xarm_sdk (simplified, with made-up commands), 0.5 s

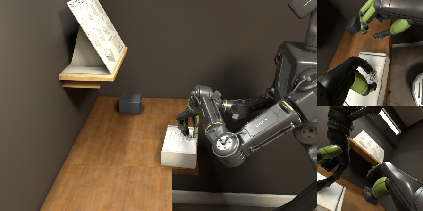R 438 -164 950, 87 3 -50, 50 0 87, 24, tips 15 27 124, 24 66 126, 7 66 125, -10 40 66, -21 39 59. L 430 -31 888, -14 13 -98, -72 67 19, 35, tips 15 -23 124, 23 -73 126, 7 -72 126, -10 -40 66, -21 -39 59. Base. Camera 366 1228 1593, 15 -90 -42, -98 -17 3
right.set_servo_cartesian([438.2, -163.5, 950.3, 120.0, -0.7, 91.6])
right.set_gripper_position(215)
right.move_thumb(15.3, 27.2, 124.3)
right.move_index(24.0, 66.5, 125.8)
right.move_middle(6.6, 66.5, 125.4)
right.move_ring(-10.0, 40.1, 65.9)
right.move_little(-21.0, 39.1, 59.5)
left.set_servo_cartesian([430.1, -30.7, 888.2, 169.2, 0.0, -133.0])
left.set_gripper_position(309)
left.move_thumb(15.1, -22.5, 124.3)
left.move_index(23.4, -73.1, 126.1)
left.move_middle(6.5, -71.8, 125.5)
left.move_ring(-9.6, -39.9, 66.4)
left.move_little(-21.4, -38.9, 59.3)
base.move(0.0, 0.0, 0.0)

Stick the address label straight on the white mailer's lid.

right.set_servo_cartesian([447.1, -171.3, 952.4, 119.6, 0.3, 92.1])
right.set_gripper_position(218)
right.move_thumb(15.1, 26.9, 124.8)
right.move_index(24.0, 66.4, 125.8)
right.move_ring(-10.1, 40.0, 65.4)
right.move_little(-21.4, 39.1, 59.0)
left.set_servo_cartesian([411.1, -4.0, 883.6, 168.3, -0.2, -133.1])
left.move_thumb(15.1, -22.6, 124.3)
left.move_index(24.5, -73.5, 126.1)
left.move_middle(6.6, -71.4, 125.6)
left.move_ring(-9.6, -39.8, 66.4)
left.move_little(-21.2, -38.8, 59.3)
base.move(-0.1, 0.0, 0.0)
